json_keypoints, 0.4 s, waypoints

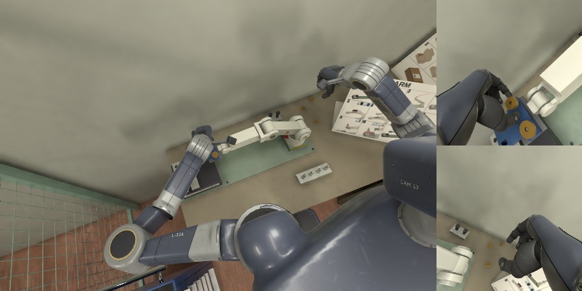R 474 -215 364, 1 0 -100, 99 -17 1, 19, tips 14 23 124, 15 71 126, 7 43 74, -9 40 66, -22 39 59. L 474 249 282, -1 0 -100, -98 20 1, 17, tips 15 -24 124, 15 -70 125, 6 -43 74, -10 -40 66, -21 -39 60. Base. Camera 98 245 1065, 41 -3 -91, -34 -93 -13
{"right": {"points": [472.9, -215.1, 483.9, 454.6, -211.9, 363.7, 492.8, -218.3, 364.0], "thumb": [14.4, 23.4, 124.0], "index": [14.9, 71.0, 125.6], "middle": [6.5, 43.1, 74.2], "ring": [-9.5, 39.8, 65.6], "little": [-21.7, 38.9, 59.1]}, "left": {"points": [475.3, 249.5, 402.5, 455.9, 253.0, 282.7, 492.4, 245.6, 282.3], "thumb": [15.2, -24.3, 124.0], "index": [15.1, -69.8, 125.3], "middle": [6.1, -43.1, 74.0], "ring": [-9.8, -40.1, 65.6], "little": [-21.2, -39.5, 59.5]}, "base": [0.0, 0.0, 0.000]}

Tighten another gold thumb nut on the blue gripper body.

{"right": {"points": [473.3, -215.4, 483.7, 455.1, -212.1, 363.6, 493.1, -218.5, 363.8], "thumb": [14.5, 23.2, 124.0], "index": [14.7, 70.9, 125.6], "middle": [5.7, 43.2, 74.5], "ring": [-9.5, 39.8, 65.3], "little": [-21.4, 39.2, 58.6]}, "left": {"points": [476.3, 249.4, 402.9, 460.3, 239.4, 282.9, 491.9, 259.3, 282.8], "thumb": [15.1, -24.2, 124.0], "index": [14.9, -69.5, 125.2], "middle": [5.7, -43.7, 73.8], "ring": [-9.9, -40.3, 65.3], "little": [-20.9, -39.5, 59.6]}, "base": [0.0, 0.1, 0.000]}
